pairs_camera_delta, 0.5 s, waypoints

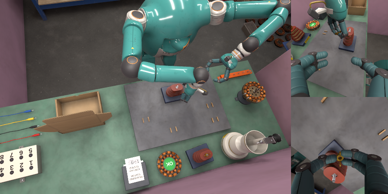R 221 -13 1026, -7 34 94, -43 84 -34, 8, tips 0 -14 129, 12 10 130, -12 12 131. L 351 -114 1002, -68 60 42, -48 -80 36, 53, tips 0 36 134, 12 -35 135, -12 -35 135. Base. Camera 1062, 8 -34 -94

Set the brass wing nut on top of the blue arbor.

R: position x=-49 y=-49 z=-18 rotation rx=-0.8 ry=+2.2 rz=+5.3 grip=-8 thumb thumb_x=+0 thumb_y=+3 thumb_z=-2 index index_x=+0 index_y=-1 index_z=-1 middle middle_x=+0 middle_y=-4 middle_z=-2 | L: position x=+0 y=+0 z=+0 rotation rx=+0.5 ry=+0.6 rz=+0.1 grip=+1 thumb thumb_x=+0 thumb_y=+0 thumb_z=+0 index index_x=+0 index_y=+0 index_z=+0 middle middle_x=+0 middle_y=+0 middle_z=+0 | base forward=+0 left=+0 turn_left=+0.0
